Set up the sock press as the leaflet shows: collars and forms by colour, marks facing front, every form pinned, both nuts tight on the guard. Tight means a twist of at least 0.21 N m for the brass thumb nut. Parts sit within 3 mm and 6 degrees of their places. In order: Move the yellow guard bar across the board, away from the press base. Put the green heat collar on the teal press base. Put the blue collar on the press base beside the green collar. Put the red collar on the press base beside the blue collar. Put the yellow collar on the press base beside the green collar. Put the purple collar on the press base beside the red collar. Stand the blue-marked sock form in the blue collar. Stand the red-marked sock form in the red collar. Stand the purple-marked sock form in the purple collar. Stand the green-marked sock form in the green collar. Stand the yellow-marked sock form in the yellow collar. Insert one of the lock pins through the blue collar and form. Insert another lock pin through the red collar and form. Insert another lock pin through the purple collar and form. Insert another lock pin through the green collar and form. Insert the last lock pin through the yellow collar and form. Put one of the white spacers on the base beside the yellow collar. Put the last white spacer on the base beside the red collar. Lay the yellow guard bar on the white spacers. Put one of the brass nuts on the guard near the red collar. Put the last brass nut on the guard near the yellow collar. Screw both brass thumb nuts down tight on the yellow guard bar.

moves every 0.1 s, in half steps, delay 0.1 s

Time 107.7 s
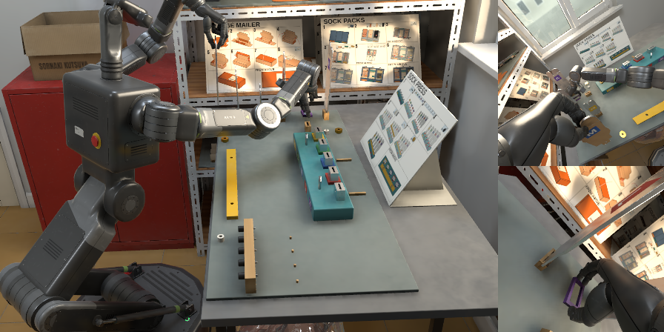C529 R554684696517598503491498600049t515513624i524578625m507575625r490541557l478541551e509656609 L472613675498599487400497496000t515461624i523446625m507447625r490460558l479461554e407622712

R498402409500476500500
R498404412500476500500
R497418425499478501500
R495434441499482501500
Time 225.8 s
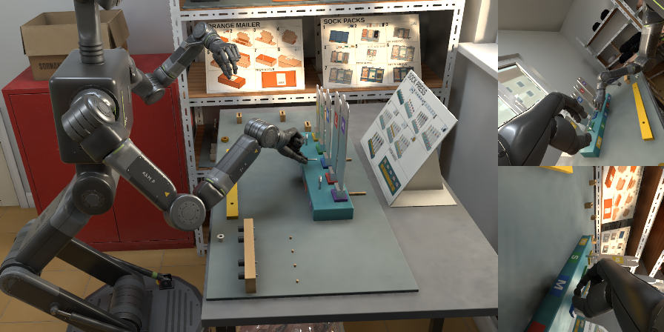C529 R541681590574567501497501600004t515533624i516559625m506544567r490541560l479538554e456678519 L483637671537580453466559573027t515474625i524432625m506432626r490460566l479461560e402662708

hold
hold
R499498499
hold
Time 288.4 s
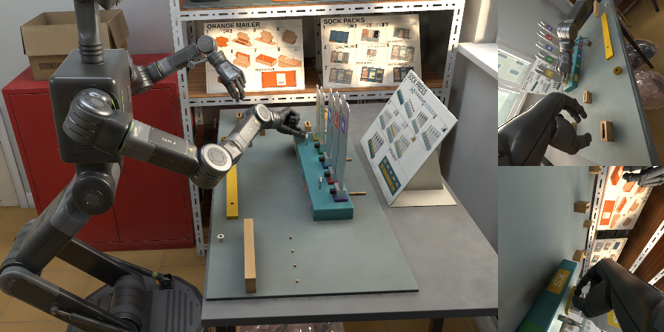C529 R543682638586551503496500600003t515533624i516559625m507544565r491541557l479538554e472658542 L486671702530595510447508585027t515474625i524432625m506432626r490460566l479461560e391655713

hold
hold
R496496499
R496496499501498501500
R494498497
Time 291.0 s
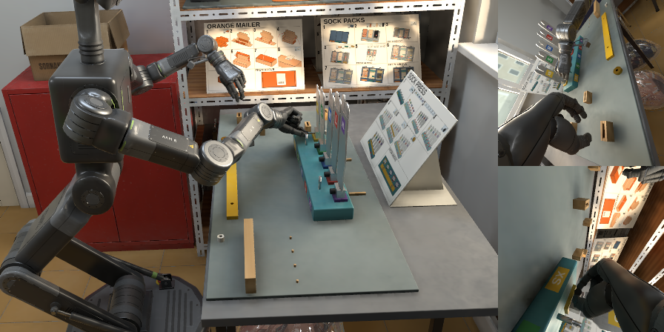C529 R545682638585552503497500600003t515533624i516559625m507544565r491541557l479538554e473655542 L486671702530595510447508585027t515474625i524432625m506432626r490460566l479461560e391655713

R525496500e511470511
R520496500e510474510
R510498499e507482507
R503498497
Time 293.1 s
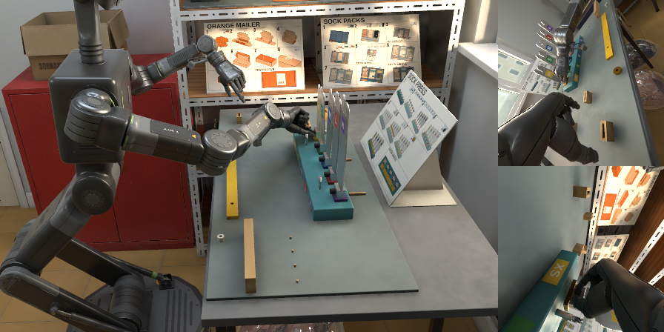C529 R551682639585552503497500600004t516533624i516560625m507544565r491541557l478538554e476649544 L486671702530595510447508585055t516500625i515403626m506456574r490460566l479461560e391655713

Rt500497500i500502500 Lt500489500i500512500
Rt500495500i500504500 L504498496i500513500
L527500485503498497500i500510500
Rt499496500 L557504473506494497500i500505500
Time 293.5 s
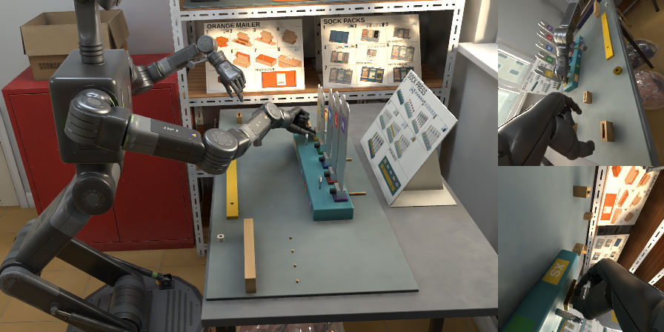C529 R551682639585552503497500600008t516530623i516562625m507544565r491541557l479538554e477648544 L486671702530595510447508585034t516486625i515418625m506456574r490460566l479461560e392655713

Ri499502500 L590508457509490494500t500498500i500502500
R493496498i499500500 L612510449510488493500t500501500i500502500
R473488495t499499501 L630512441511488489500t500495499i501507499m500500499r500500499l500500499e612530461
R448482489500500503500t500500501i500501500m500500502r500500502l500500501 L635512438511488489500t500498500i500502500m501500500r499500500l500501500e621534447
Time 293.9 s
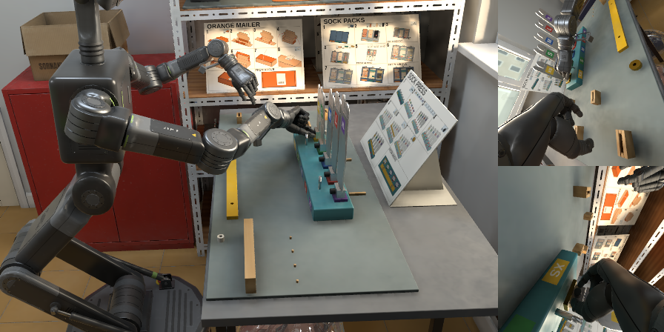C529 R551682639585552503497500600012t516527623i515565625m507544565r491541557l479538554e477649544 L501673696531594516443505582029t516484625i515424625m506456574r490460566l479461560e403655712

R426478464498498510500m500501504r500499504l500500503 L635512435511488489500t499499500i499498500m500500501
R418480432495498518500i500502500m500500504 L632512435513488490500m500500501r500500501l500500501
R421478404495498524500r500500506 L634510437514486489500
R427476390495496530500m500500502l501500502 L634512437514486489500
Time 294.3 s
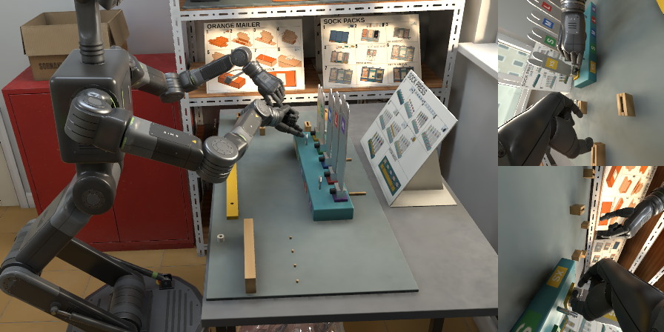C529 R539679633583556503496500600013t516527624i515566625m507544568r491540560l479538557e477650533 L526676685535590525437503578027t515482624i515424625m506456575r490460566l478461560e426660701

R435476382495496530500m500500502 L632512438513486487500
R438472379495496530500r499500502e495460383 L632514438511488489500
R440472378497496531500m499500502l500501501 L627516441513488490500
R441470376497494531500m499500502 L615520446511490492500
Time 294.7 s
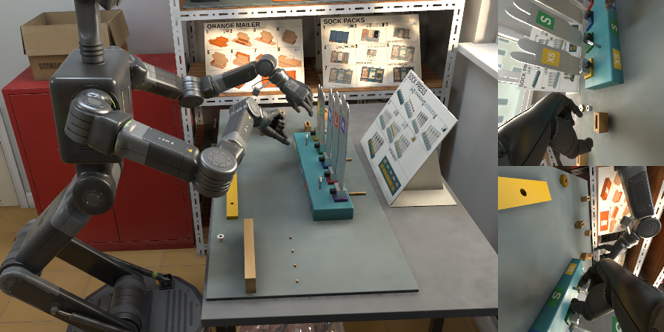C529 R526675612571570504493502600014t516527624i515567625m507544570r490540565l479538558e477646511 L552678675538586535431501572027t515483625i515424625m506456575r490460566l478461560e446659686

R440472378497492531500m500500502 L575536463509492492500
R439470380497492531500t499500500m500500502 L534546481
R437468383497492531500m500500502 L506540494
R434470386497490531500m500500502
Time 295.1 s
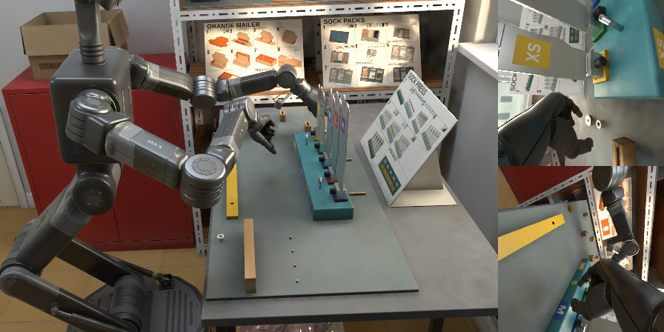C529 R514671589556582505488501599014t516527624i515567625m506543572r490540566l479539559e471639490 L568685667539582542427500568027t515483625i515424625m506456575r490460566l478461560e457655672

R435470390498490530500 L497504500500500500500
R439472397497490528500
R452476419498492524500
R464480437498494518500
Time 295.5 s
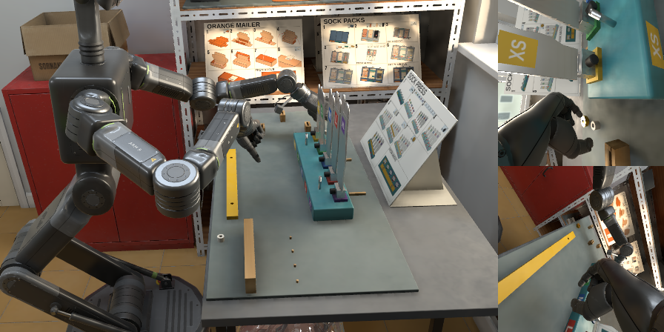C529 R502666569540591507482500598014t515527624i515567625m506543574r490540566l479539559e459633472 L568687667539582542427500568027t515483625i515424625m506456575r490460566l478461560e457656672

R481488466498498513500
R492494486
hold
R499498501
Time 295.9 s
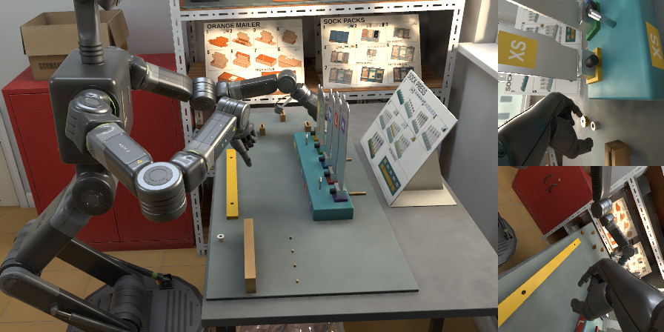C529 R497664561532595507480499598014t515527624i515567625m506543574r490540566l479539559e454630467 L568687667539582542427500568027t515483625i515424625m506456575r490460566l478461560e457656672

hold
hold
hold
R497498503 L497496503
hold
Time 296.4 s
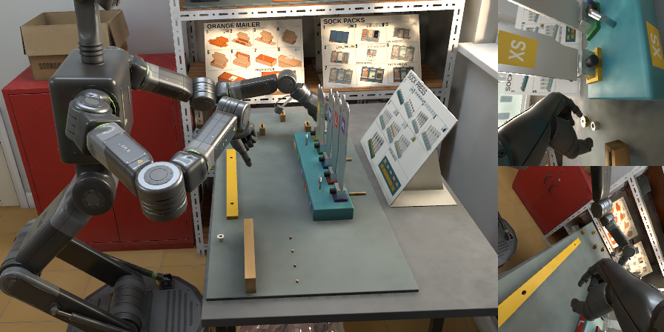C529 R497664561531595507480500598014t515527624i515567625m506543574r490540566l479539559e454630467 L568687667539582542427500568027t515483625i515424625m506456575r490460566l478461560e457656672

hold
hold
L499508501t500496500i500503500
L499518501t500491500i500508500
L497528500t500487500i500512500
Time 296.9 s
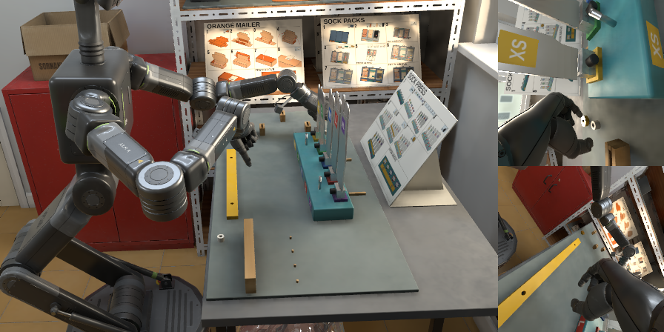C529 R496664561531595507480500598014t515527624i515567625m506543574r490540566l479539559e454630467 L568687667539582542427500568027t515483625i515424625m506456575r490460566l478461560e457656672

L497526500t500488500i500512500
L497522500t500489500i501512500
L499516501t501497499i501504499m500500499r500500499l501500499
Lt500500499i500501500r499500500
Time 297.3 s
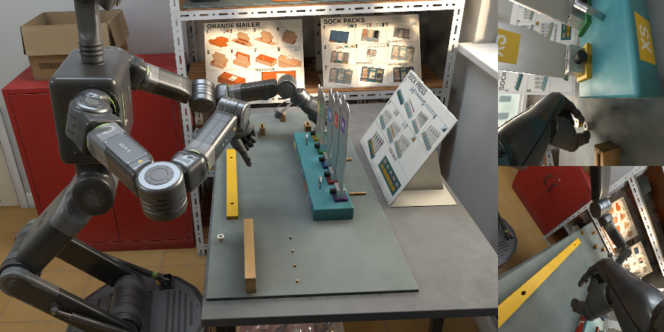C529 R497664561531595507480500598014t515527624i515567625m506543574r490540566l479539559e454630467 L568692668539582542427500568006t515468625i515438626m506456575r490460566l478461560e456657671

Lt501496498i501505498r500500499
Lt501491498i501509498m500500497r500500497l500500498
L497498500t502488497i502512496l500500497
Lt501492498i501507498m500500497r500500497l501500497
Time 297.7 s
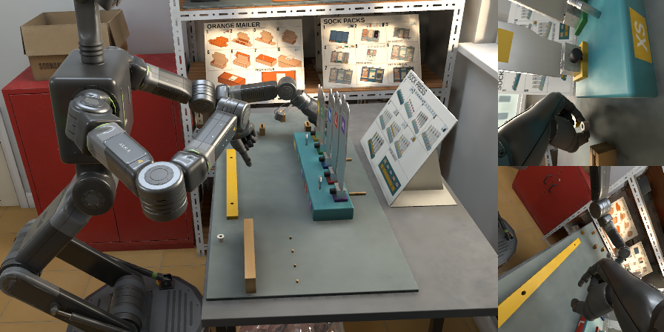C529 R497664561531595507480500598014t515527624i515567625m506543574r490540566l479539559e454630467 L568694668539582542427500568005t515468624i516440625m506456573r490460565l479461559e456657671

Lt501496499i501504499m500500497r500500497l501499497
Lm500500497r500500497
Lm500500497r500499498l500499498
Li500504499m500500497
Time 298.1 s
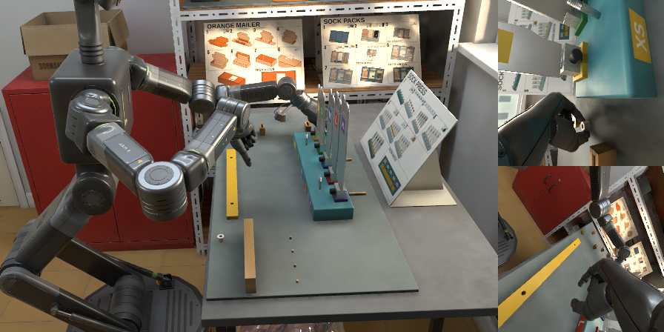C529 R496664561532595507480500598014t515527624i515567625m506543574r490540566l479539559e454630467 L568694668539582542427500568004t515468624i516440625m507456570r490460561l479460555e456658671

hold
hold
L496468501500500497500
L490438501499500496500
L465412501496502490500
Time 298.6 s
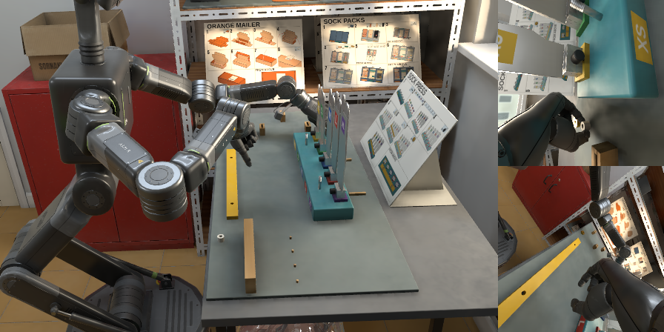C529 R497664561531595507480500598014t515527624i515567625m506543574r490540566l479539559e454630467 L568691668540582542427500568005t515468624i515439625m507456566r490459560l479460554e456658671

L435410496492502486500
L410416476489500489500t501495499i501505499r500499499
L402426445486496497500t501494498i501506498
L409436412487496504500t501492498i501507498m500500499r499499498l500499499
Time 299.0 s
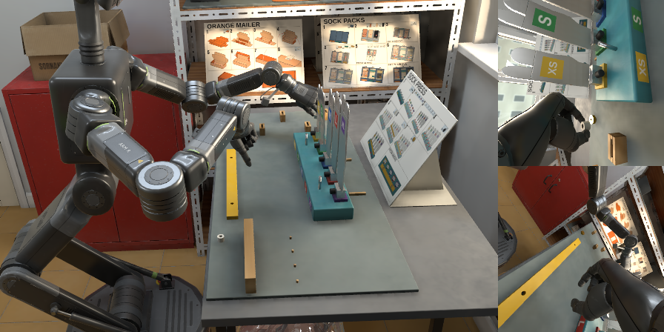C529 R496664561532595507480500598014t515527624i515567625m506543574r490540566l479539559e454630467 L556675665546581537428509569005t515468624i516439625m507456566r490459560l479460554e448661680

L422442391490498510500i501508497m500499498l500499498
L448448375498500510500t501490497i501509497r500499498
L472458365505502511500t501489497i502510497m500499498r500499498l500500498
L499486373514504509500m500500498
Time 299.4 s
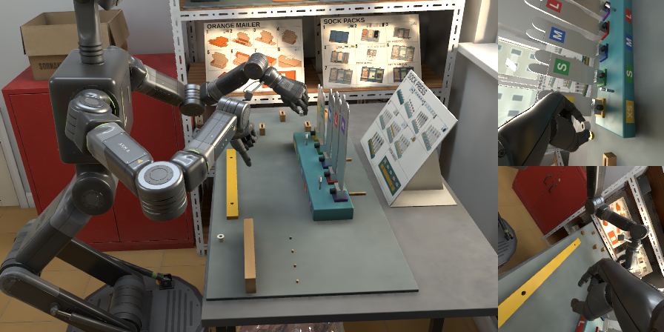C529 R496664561531595507480500598014t515527624i515567625m506543574r490540566l479539559e454630467 L543665645542584534426509567004t515467624i516440625m507455565r490458557l478459552e446664679

L517518394517502506500t501491498i501508498
L518544432513500504500t501495499i500505499
L510548468507500502500t501496499i500504499m500500501r500500501l501500501
L500536494t501495498i501505498m500500502
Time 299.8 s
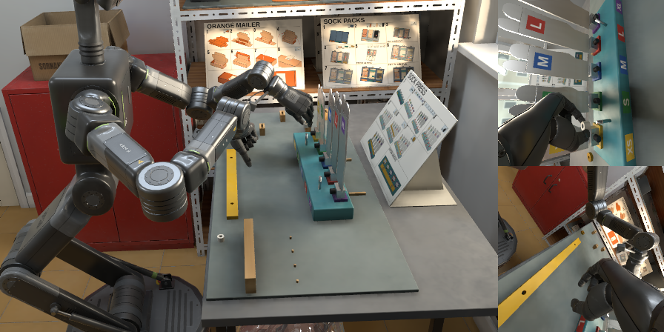C529 R497664561531595507480500598014t515527624i515567625m506543574r490540566l479539559e455630467 L545669627538582542427500568005t515467624i516439626m507455563r490457556l478459551e455662666

R497498503 Lt501496499m500501503r500500502l501500502
Lt500496499i500504499r500501502
L499498501i500504499l500501501
hold
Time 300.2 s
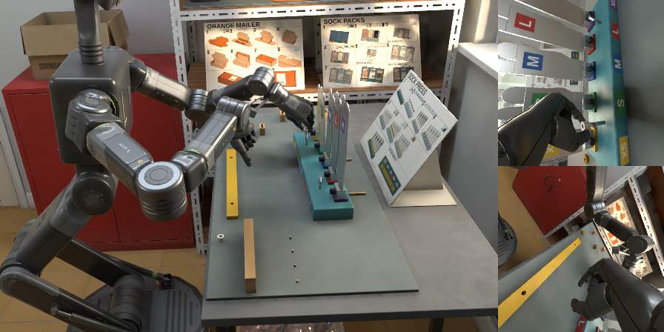C529 R496664561532595507480500598014t515527624i515567625m506543574r490540566l479539559e454630467 L545672627539582542427499568005t515468624i516439625m507456566r490458559l479459553e454664665

hold
hold
L499498504
hold
hold
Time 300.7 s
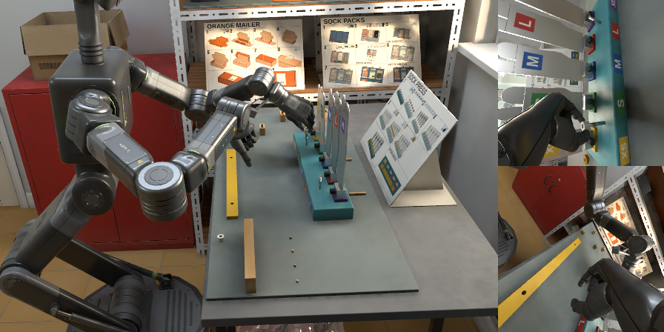C529 R497664561531595507480500598014t515527624i515567625m506543574r490540566l479539559e454630467 L545672627539582542427499569005t515468624i515439625m507456566r490459559l478460553e454664665

hold
L499498501497500500500
L497500500496500499500
L497502500
L497502500
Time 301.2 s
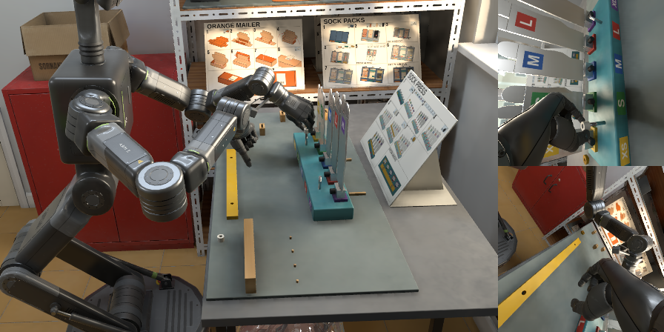C529 R497664561531595507480500598014t515527624i515567625m506543574r490540566l479539559e454630467 L546672627539583541427500568005t515468624i515439625m507456566r490459559l478460553e454664666

L499504501
L499508501
L499518501
L499524501
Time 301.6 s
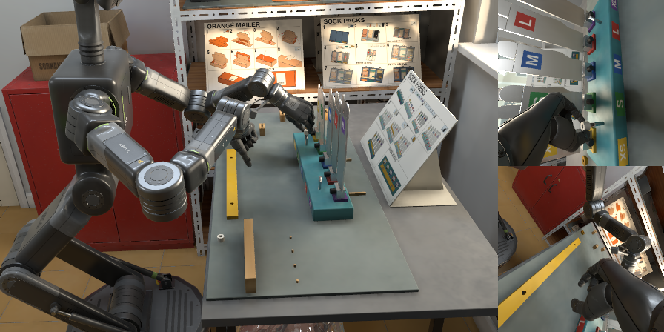C529 R497664561532595507480500598014t515527624i515567625m506543574r490540566l479539559e454630467 L545674627539583541427501569005t515468624i515439625m507456566r490459559l478460553e453665666

L499530501
L499530501
L499530501
L499528501
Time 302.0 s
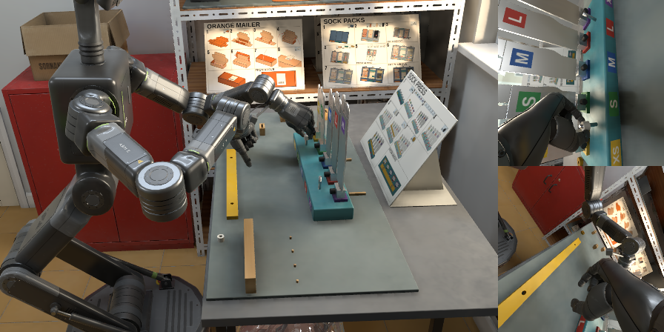C529 R497664561532595507480500598014t515527624i515567625m506543574r490540566l479539559e454630467 L546679627539583541427501569005t515468624i515439625m507456566r490459559l478460553e451667666

L499518501
L497512503
hold
hold
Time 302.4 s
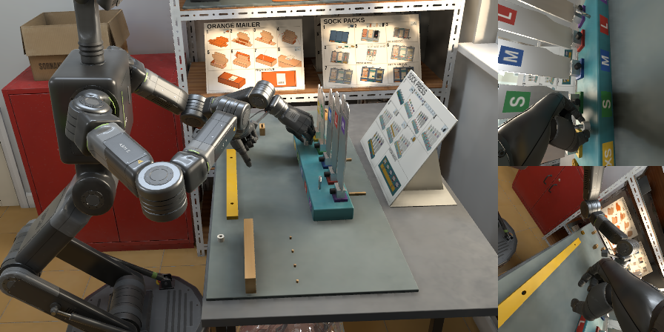C529 R497664561531595507480500598014t515527624i515567625m506543574r490540566l479539559e454630467 L546683627539583541427501569005t515468624i515439625m507456566r490459559l478460553e450669665

L499498501
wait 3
R497498503501498499500
R494498503501494499500
R491498503501490496500e496516499
R490498501503488494500e494530503
